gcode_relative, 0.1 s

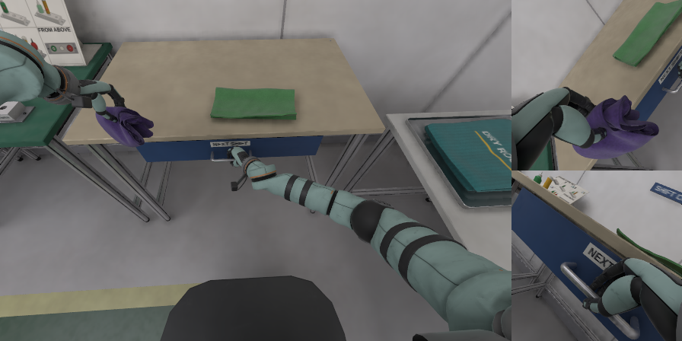R 582 58 34, 36 37 -86, 84 27 47, 8, tips 13 31 105, 17 55 105, 3 48 105. L 531 308 292, 0 0 -100, -99 17 0, 10, tips 9 -34 103, 18 -56 105, 3 -58 104. Base. Head -3 49. Camera 138 -2 630, 55 -3 -83, -5 -100 1

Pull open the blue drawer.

T1 G91 G1 X0.0 Y0.0 Z0.0 A0.0 B0.0 C0.0 S0.0
T1 M100 (thumb) 1.3 6.4 -3.3
T1 M100 (index) 0.0 -5.0 -1.5
T1 M100 (middle) 0.0 -2.9 -1.3
T2 G91 G1 X0.0 Y0.0 Z0.0 A0.0 B0.0 C0.0 S0.0
